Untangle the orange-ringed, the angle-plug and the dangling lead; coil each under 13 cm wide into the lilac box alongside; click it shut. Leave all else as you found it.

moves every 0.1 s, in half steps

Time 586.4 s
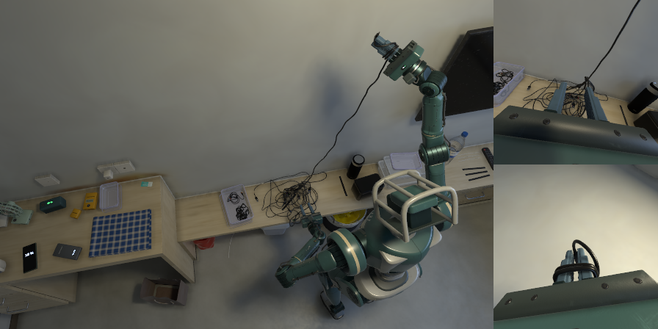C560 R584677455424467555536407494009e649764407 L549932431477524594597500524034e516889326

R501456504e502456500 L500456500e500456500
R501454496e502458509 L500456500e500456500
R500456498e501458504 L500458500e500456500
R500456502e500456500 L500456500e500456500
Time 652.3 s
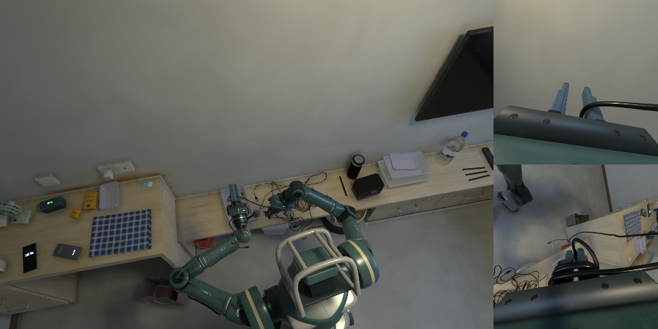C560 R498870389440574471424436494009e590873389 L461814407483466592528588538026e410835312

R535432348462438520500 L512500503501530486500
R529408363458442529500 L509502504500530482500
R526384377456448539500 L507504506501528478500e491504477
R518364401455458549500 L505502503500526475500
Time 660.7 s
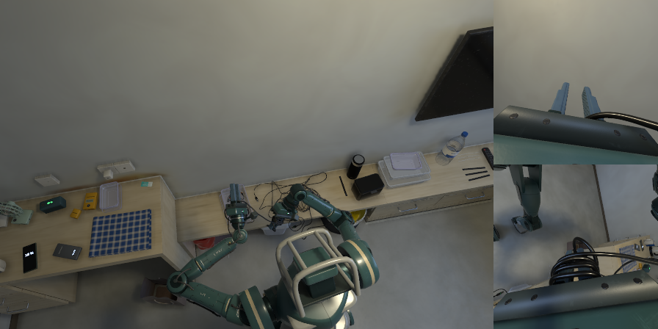C560 R501862371445564446431429486009e586878385 L462814407493466594537586534026e408835308

R520372381454450545500e467512490 L507502504499526477500
R515350405452460552500e447518479 L507502504500524475500
R509338430451470558500 L503504503500520473500
R500328459452484562500 L502504500501516471500
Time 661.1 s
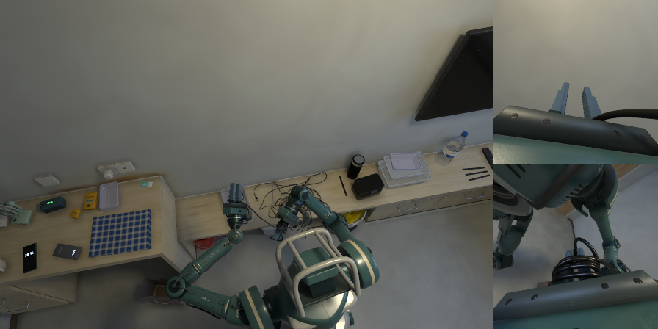C560 R505834351450524417463407496009e576880382 L464815408503466594557578526026e407838305

R495326486453496565500 L500504502498512473500
R488326518453508565500 L496502501498506473500e500506500
R481330545454520563500 L494502501500502473500
R476344572455534557500 L494504501500498473500
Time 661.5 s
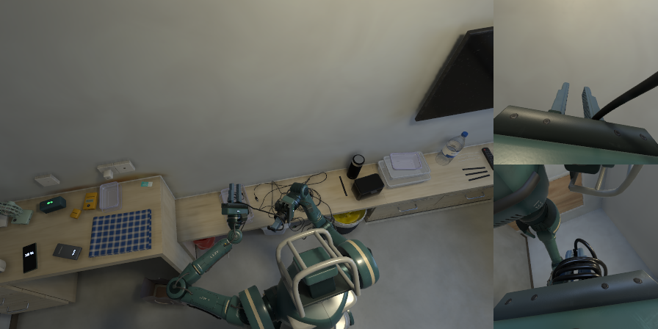C560 R502801353446475419506403526009e560880377 L463815408501466594573565523026e408840305

R473356596456544553500 L492504500500494475500
R467380622461554544500 L488504497501488478500
R463402637463560534500e467480498 L488504497502484482500
R463430652466568523500 L486504497501480486500
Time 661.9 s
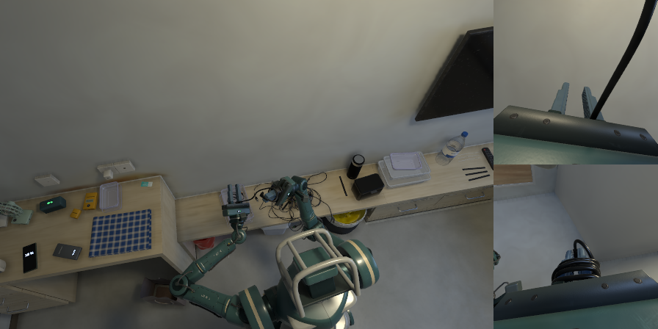C560 R495776377436440452546420540009e550876375 L461816408489466593581552529026e410844308

R465454652470568513500 L487500495502480490500
R480476600482544508500 L493500496501486496500
R494488542
hold
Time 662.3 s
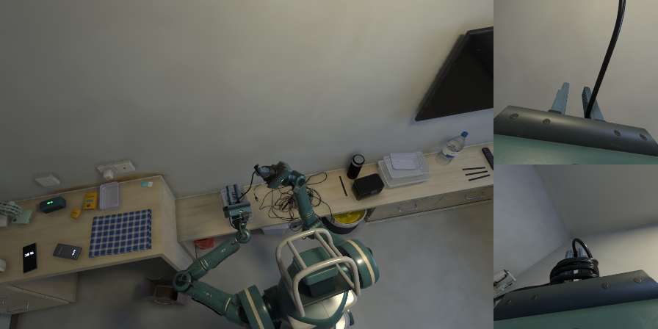C560 R490770397430431482562429533009e549874376 L459816407478466591579548537026e412846312

hold
L500500500
R500500500500502500500
hold
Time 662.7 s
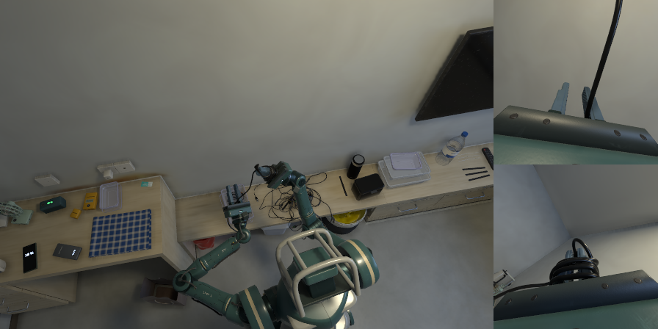C560 R490770397430431483562429533009e549874376 L459816407478466591579548537026e412846312

L498498500
hold
hold
hold
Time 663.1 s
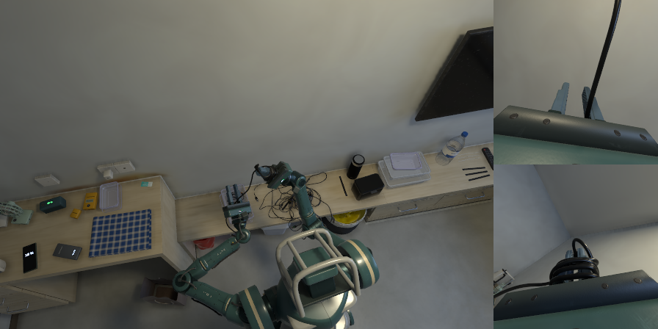C560 R490770397430431483562429532009e550874376 L459816407478466591579548537026e412845312

hold
hold
hold
hold
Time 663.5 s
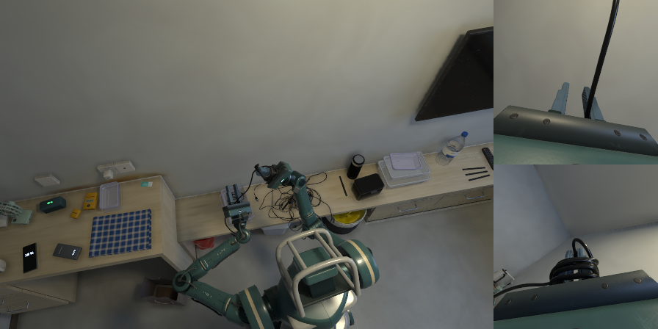C560 R490770397430431483562429532009e550874376 L459816407478466591579548537026e412845312

hold
hold
hold
hold
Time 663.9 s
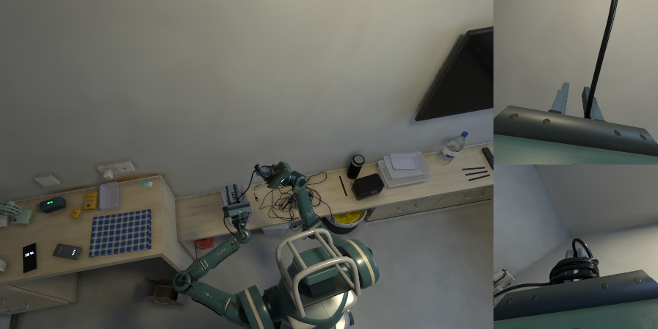C560 R490770397430431483562429532009e549874376 L459816407478466591579548537026e412845312

hold
hold
hold
hold
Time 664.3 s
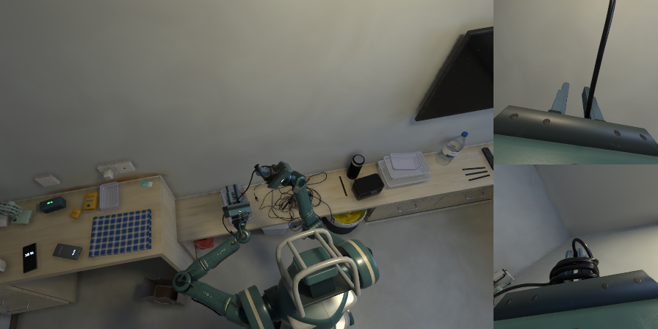C560 R490770397430431483562429532009e549874376 L459816407478466591579548537026e412845312

hold
hold
hold
hold
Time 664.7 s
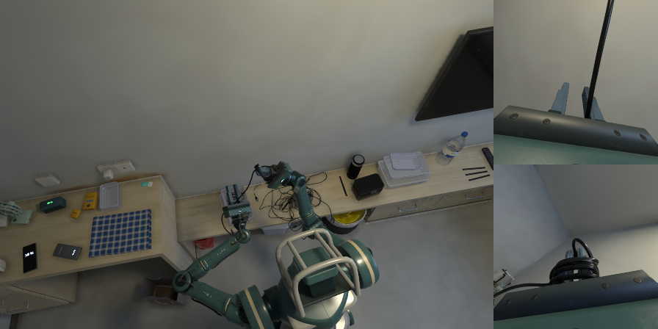C560 R490770397430431483562429532009e549874376 L459816407478466591579548537026e412845312

hold
hold
hold
hold
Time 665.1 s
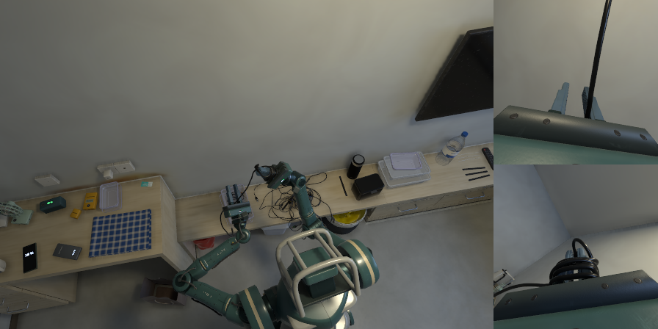C560 R490770397430431483562429532009e549874376 L459816407478466591579548537026e412845312

hold
hold
hold
hold
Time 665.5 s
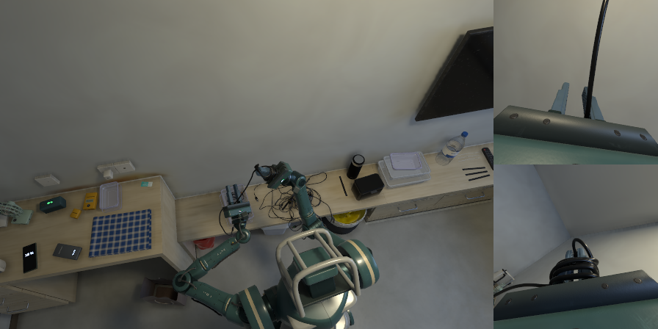C560 R490770397430431483562429532009e549874376 L459816407478466591579548537026e412845312

hold
hold
hold
hold
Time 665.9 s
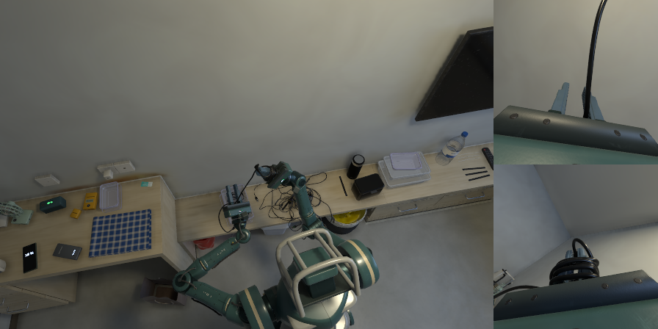C560 R490770397430431483562429532009e549874376 L459816407478466591579548537026e412845312

hold
hold
hold
hold
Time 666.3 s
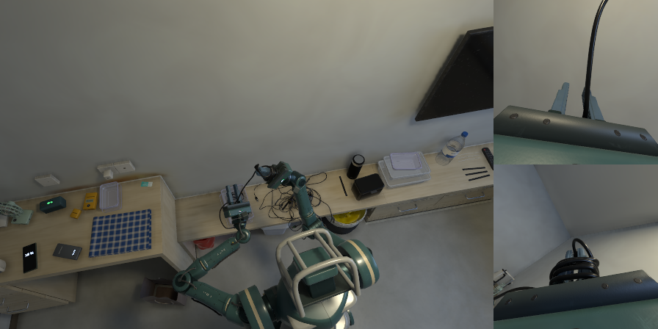C560 R490770397430431483562429532009e549874376 L459816407478466591579548537026e412845312

hold
hold
hold
hold
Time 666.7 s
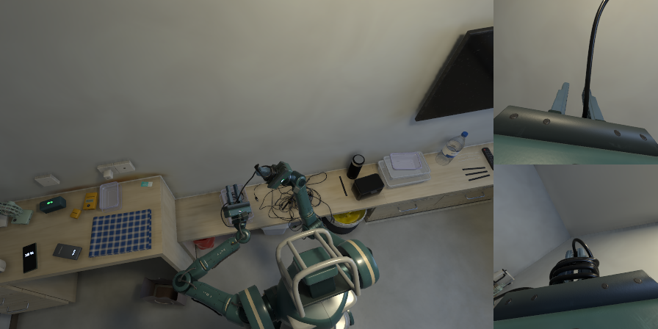C560 R490770397430431483562429532009e550874376 L459816407478466591579548537026e412845312

hold
hold
hold
hold
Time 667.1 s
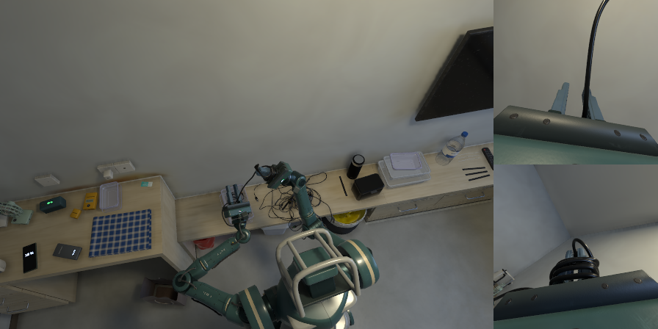C560 R490770397430431483562429532009e550874376 L459816407478466591579548537026e412845312

R480510565489528493500 L495500497500488502500
R462524631481556485500 L489500493499478506500e511496523
R459548661479568474500e514492518 L489500495495472511500
R463572654482568465500e501494506 L489496493494470515500
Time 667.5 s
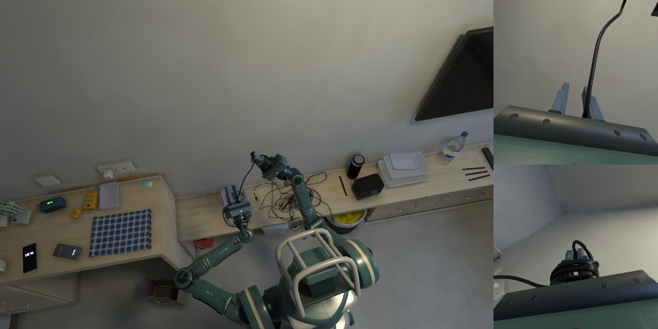C560 R484775418423438512563425520009e552873379 L457816406468466588572552546026e413845315

R469600639483562453500e495500497 L492496492491470519500
R473622619485554445500e494504492 L492496492490472522500
R480646598484544437500e505510495 L493496494488476524500
R487660573486532431500e516512500 L497498495488480524500
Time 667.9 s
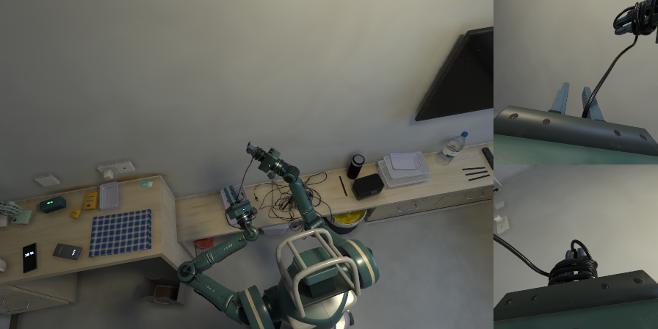C560 R478799443417472549537407509009e552874378 L456815405456466583553565554026e416843320

R496672544487520425500e532514506 L499496496488484526500
R502678517488508421500e541514510 L500496498486488525500
R510678486486494421500e547514511 L502496500486494525500
R515674456484482422500e547514509 L506496501486498525500
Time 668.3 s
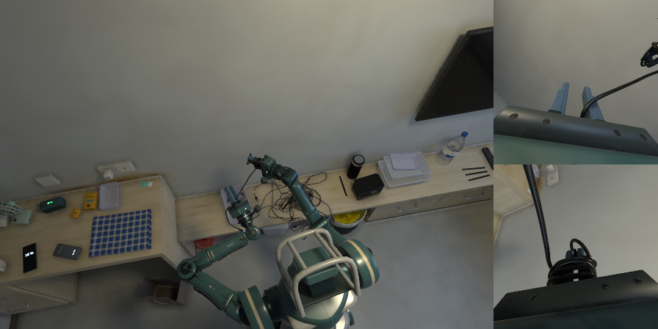C560 R478830448419516556492402516009e559877379 L456815404454466582537577553027e416840322

R522662425482468428500e546514507 L508496502488504526500
R528646400481458434500e543514502 L510494502488508524500
R532628374479448441500e537516499 L510494502490512522500
R536606352475438449500e528516494 L511492505493516519500
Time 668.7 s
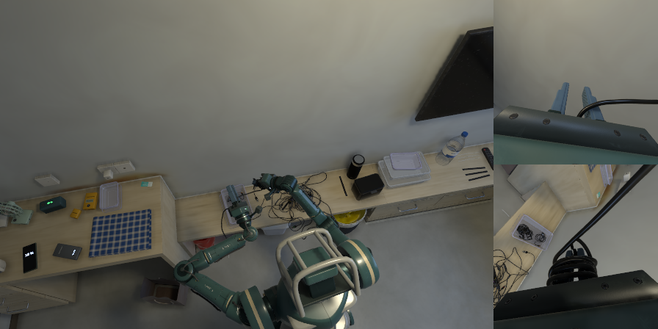C560 R483865428429564529438424518009e568881380 L458814405464466587522587543027e413836319

R538578334470430462500 L513496505494520515500
R536548334470432472500e527508498 L513496505495520511500
R525524389479454485500e523500506 L510498502499514506500
R511508455 L504500501500506502500
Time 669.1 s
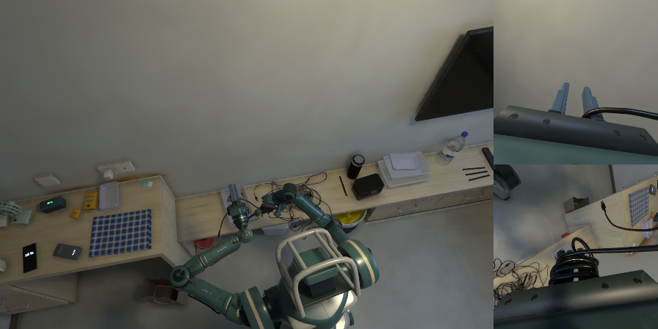C560 R490877399441580489420441500009e573883379 L460814406477466591519590539026e411834314

hold
R499498498
hold
hold
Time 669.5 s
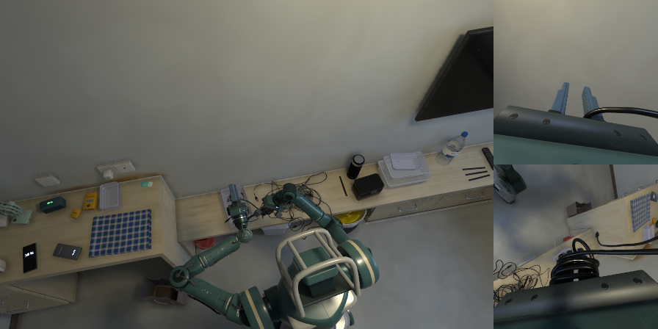C560 R490877397441580486419441499009e573883379 L460814406478466591519590538026e410834314

hold
hold
hold
hold
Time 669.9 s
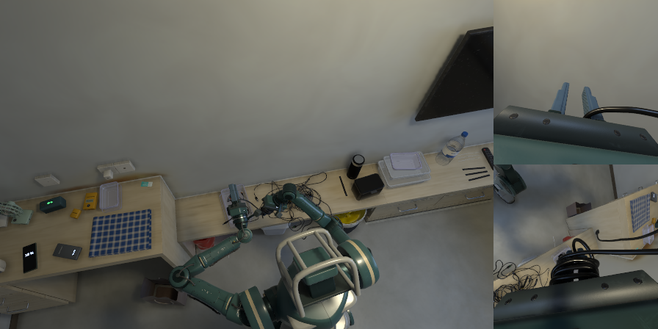C560 R490877397441580486420441499009e573883379 L460814406478466591519590538026e410834314

hold
hold
hold
hold
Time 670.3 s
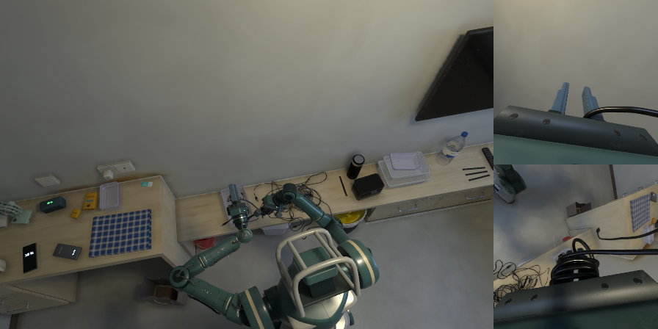C560 R490877397441580486420441499009e573883379 L460814406478466591519590538026e410834314

hold
hold
hold
hold
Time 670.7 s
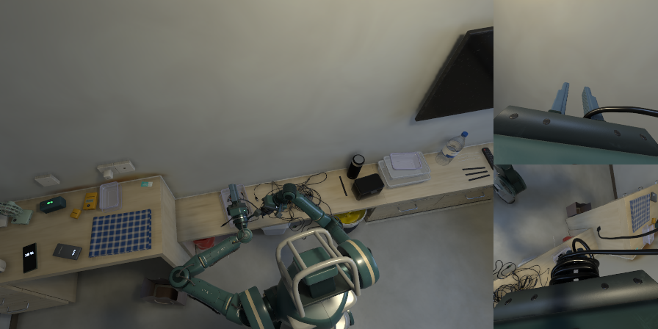C560 R490877397441580486420441499009e573883379 L460814406478466591519590538026e410834314

hold
hold
hold
hold
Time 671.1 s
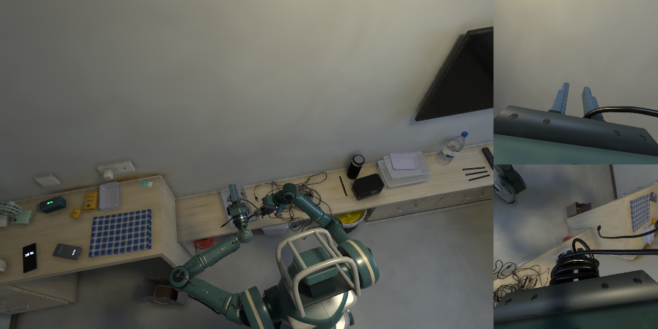C560 R490877397441580486420441499009e573883379 L460814406478466591519590538026e410834314

hold
hold
hold
hold
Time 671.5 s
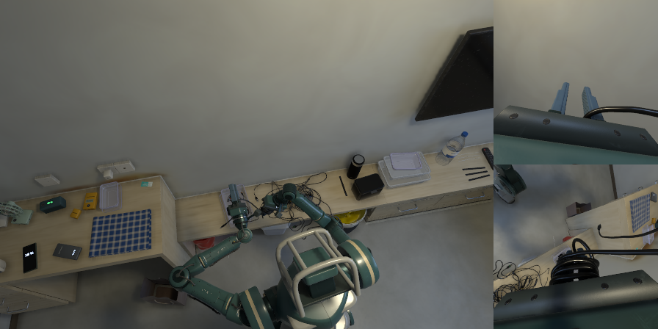C560 R490877397441580486420441499009e573883379 L460814406478466591519590538026e410834314

hold
hold
hold
hold
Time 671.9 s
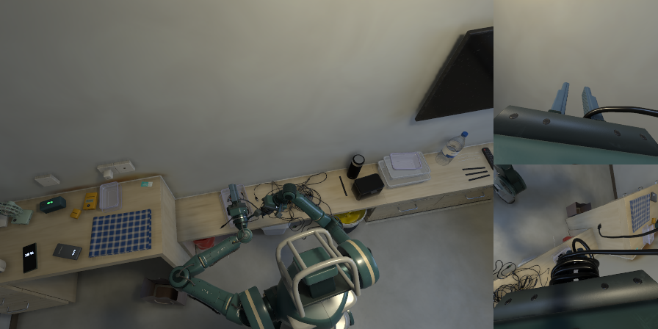C560 R490877397441580486420441499009e573883379 L460814406478466591519590538026e410834314

hold
hold
R515486428474484498500e523490514 L503498503501512496500
R532470358450470496500e545478527 L509500504502524492500
R541444331437464497500e549470535 L511500505501530486500
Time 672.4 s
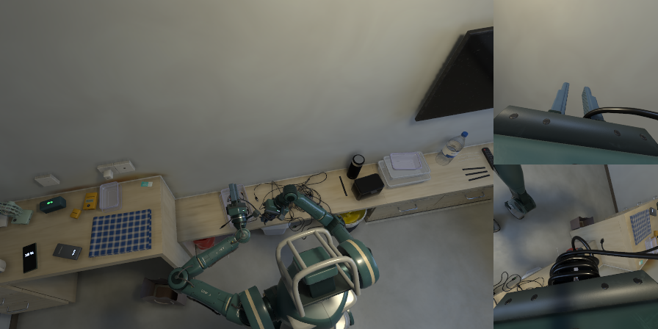C560 R493874383444577468419441501009e578881382 L461814407485466593524590537026e409834311

R537418338432464502500e522482520 L511502505500530482500
R531386353428468507500e488502497 L509502504502530476500
R523364372429474514500 L507504504502528474500
R516344401429480520500 L506502501501524471500
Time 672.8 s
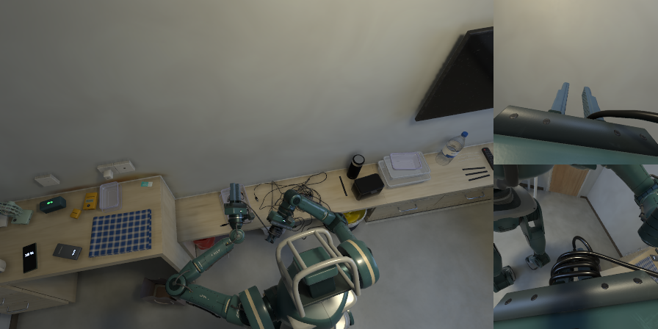C560 R499853353453548426421440512009e577880382 L463814408499466594546583531026e408836306

R510326426428486524500 L503504503499522471500
R502316459428494526500 L501502502499518471500
R493312486428500526500 L498504501499512471500
R485314521428508526500 L496504501499506469500
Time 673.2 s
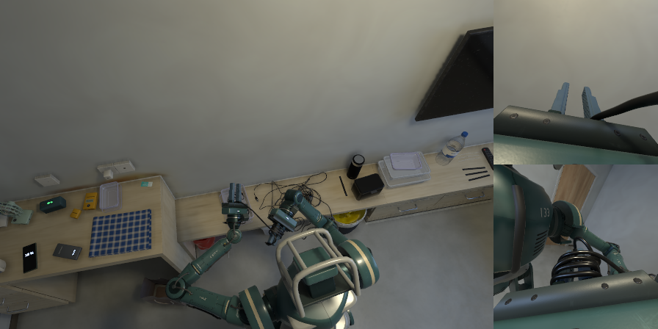C560 R499816343453498412430440538009e564881378 L463815408504466594566572523026e407839304

R478320550430516526500 L496504501499502469500
R472332582428522524500 L494504501501498471500e505512512
R468348607432528518500 L490504500500496473500
R462372633433534513500 L488504499502490474500
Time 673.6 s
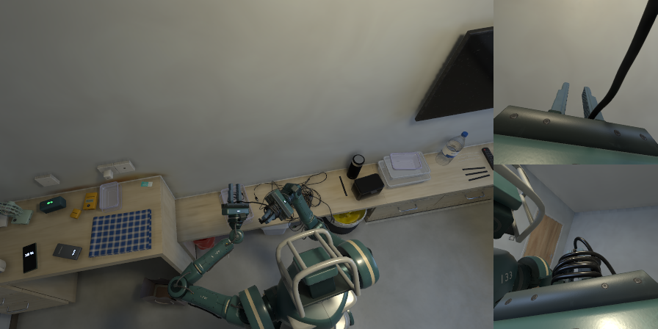C560 R494783358446451431446457572009e551877376 L462816408496466594579556524026e409842306

R457394652434540509500 L488504497502486476500
R455428668436544503500 L489504495502482482500
R455458678437546495500 L487500495502480490500
R458492683439548487500 L487500495500474498500
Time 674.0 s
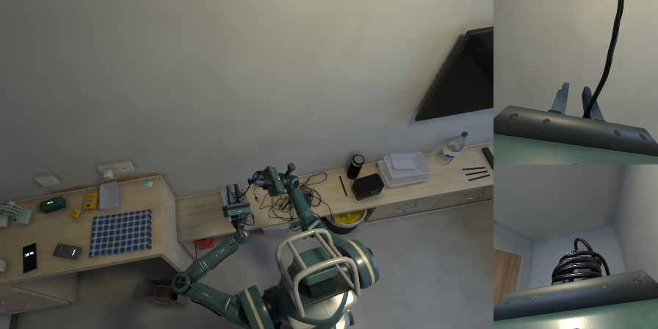C560 R485767391434429476472494596009e549871378 L459816407480466592583545534026e411846311

R460522684443546482500e526484529 L485500492499472506500
R465552672446544477500e515492514 L488498491495470513500
R468574657449540471500 L490496491493470519500
R474602642449538463500 L492496492490472522500
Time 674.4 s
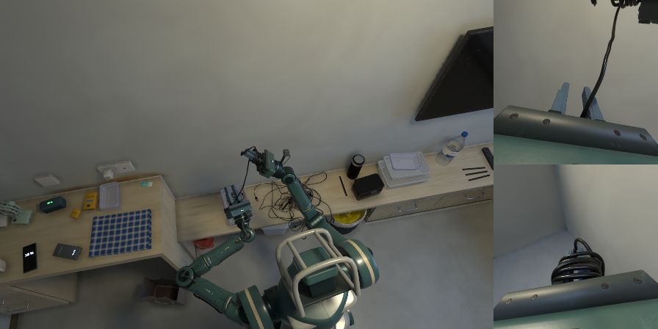C560 R477775425423440523503533594009e551869382 L457816406464466587570552549026e414846317

R479630631448534459500 L493496494490474524500e509484523
R484656607448528452500e487516478 L493496494488474526500
R491668580449522449500e508516492 L497496495488478526500
R500676549451514447500 L499496496485482527500
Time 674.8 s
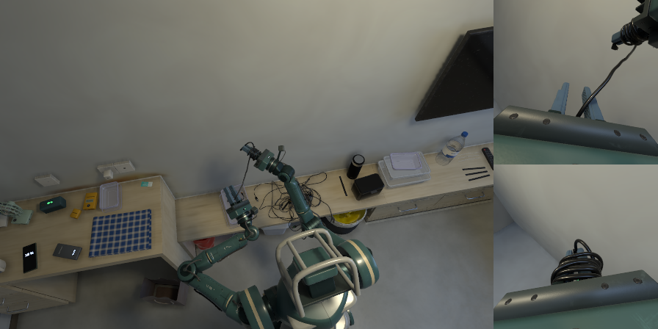C560 R474805448418482554535558574009e549872377 L456815404455466583549567555026e416843321

R506682518452508445500 L500496498485486527500
R514680485450500445500 L502496500486492525500
R522678458449492447500 L506496501486498525500
R529666425449484449500 L508496502488502526500
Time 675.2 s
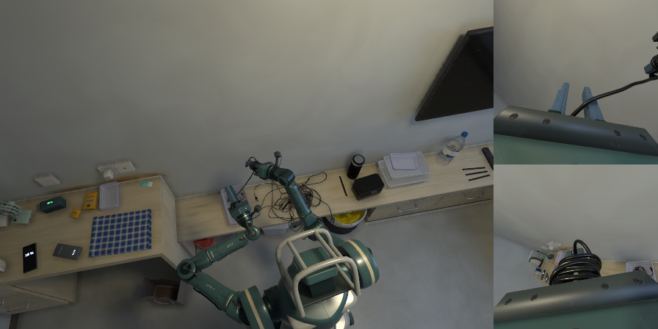C560 R476843446421532553559562551009e552878375 L456815405456466583531581550027e416839321

R533654399446478452500 L510496502488506526500
R536626375447472456500 L509494504490510522500
R540604353445468462500 L511496505491514520497e483478475
R542574335442464467500e526524486 L513496505494518515496e482478471
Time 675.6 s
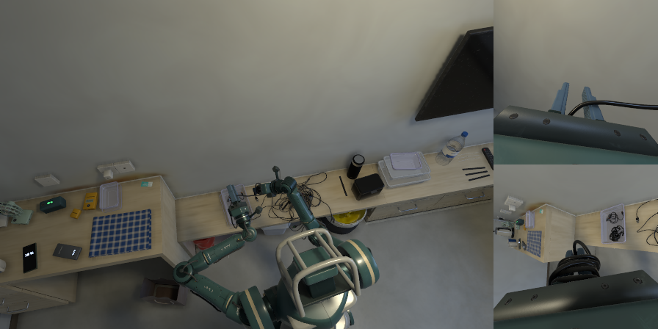C560 R484870421431570519571559539009e556885369 L458814406467466588519589542024e413836318

R542546327440462475500e550518508 L513496505498522510500
R545514324438460483500e560508523 L513498507500526502503
R544484317437458489500e556502524 L513500507501528496500
R538450324435460497500e547492528 L511500505501530488500
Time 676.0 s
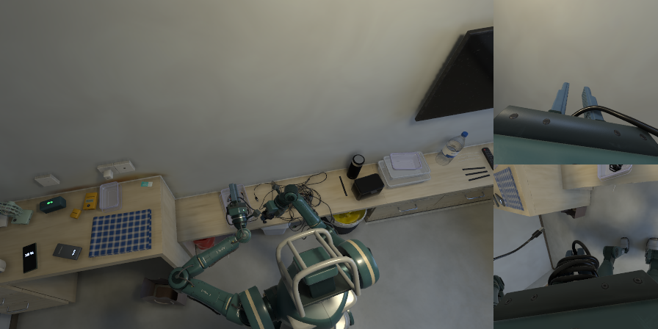C560 R493875386442576471570565531009e567887372 L461814407483466592523590538026e410834312

R537420330434462502500e541486533 L511502505500532482500
R530388349430466510500e536476539 L509504504501530478500
R526366368428472516500e529470540 L508504502502528474500
R518344393427478519500e501478523 L506504501501526471500
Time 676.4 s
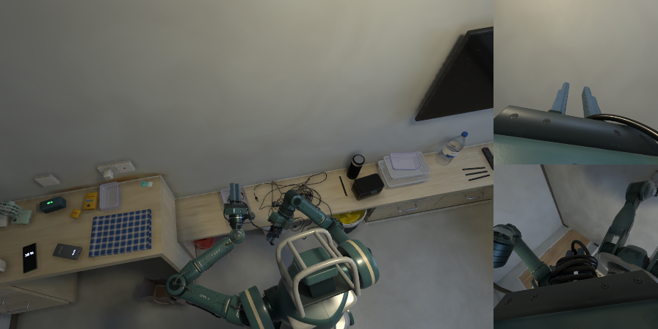C560 R499855355451549428561578512009e575883379 L463814408498466594544584531026e408836306

R511328418429484522500e462494497 L503504503499522471500
R502314449428490526500e436500483 L501502502499516471500
R495308478427498528500e429498477 L500502502499512469500
R488310514429506528500e429490479 L498504501499508469500
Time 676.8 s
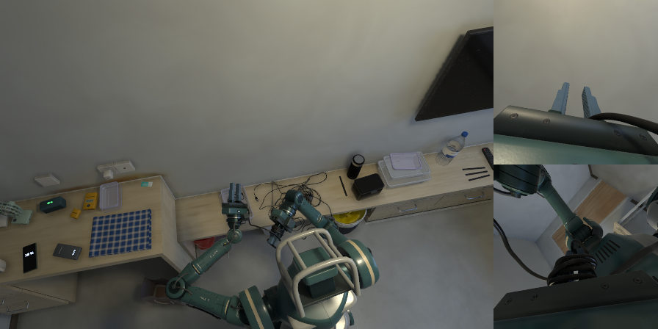C560 R499819343452502412548584475009e564882377 L463815408503466594565572524026e407839305

R481312543429514528500e430484483 L496504501499504469500
R473326576428520524500e439478489 L494504501501500471500
R469340602429526520500e448474494 L492504500501496471500
R463364629432534517500 L488504497502490474500
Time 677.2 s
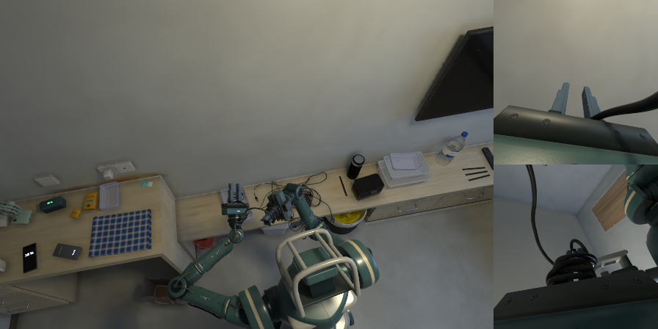C560 R494784357444455430530567432009e552877375 L462816408497466594579557523026e409842306

R460388647436538511500 L488504497502486476500
R458418665437542505500 L486504497502484482500
R459444671438542500500 L486502497501480486500
R474470623457532500500 L491502496502484492500
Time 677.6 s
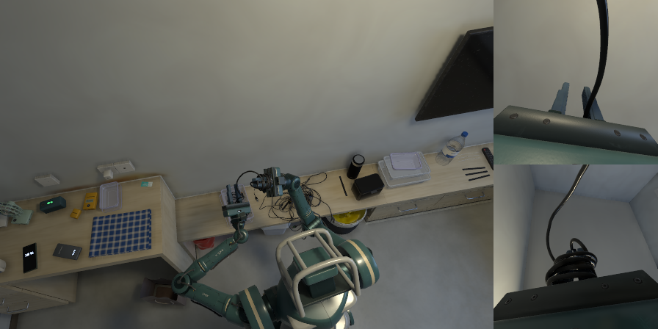C560 R486768385434432467508537407009e549871379 L460816408483466593583546532026e411846311

R493488556
hold
hold
R500498500
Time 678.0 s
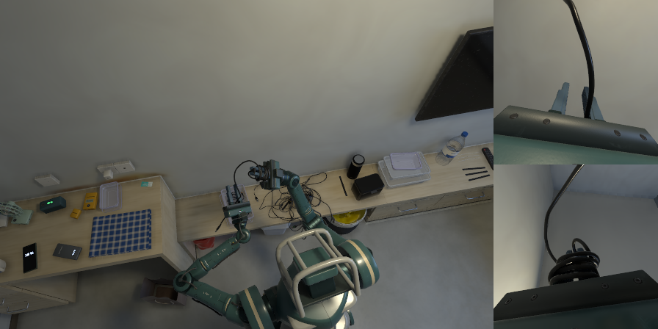C560 R484766396431429483498525403009e549870380 L459816407478466591583543536026e412847312

hold
hold
hold
hold
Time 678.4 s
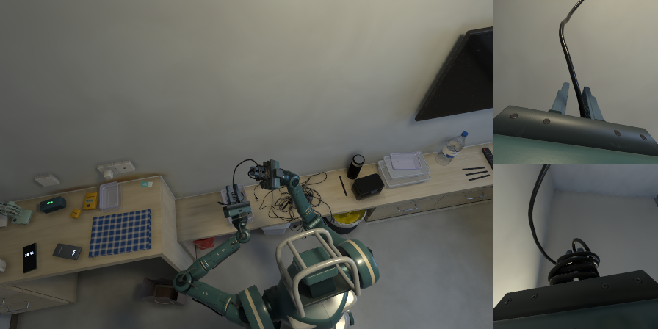C560 R484766396431429483498524403009e549870380 L459816407478466591583543536026e412847312

hold
hold
hold
hold
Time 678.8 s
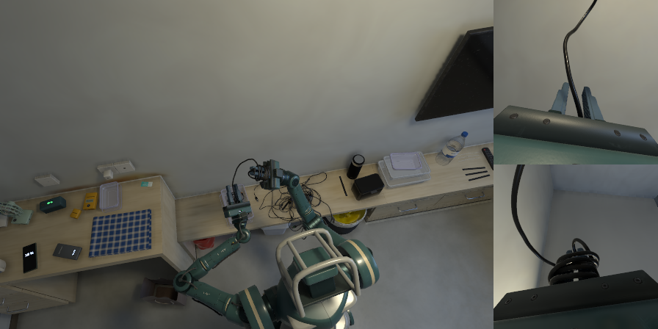C560 R484766396432429483498524403009e549870380 L459816407478466591583543536026e412847312

hold
hold
hold
hold
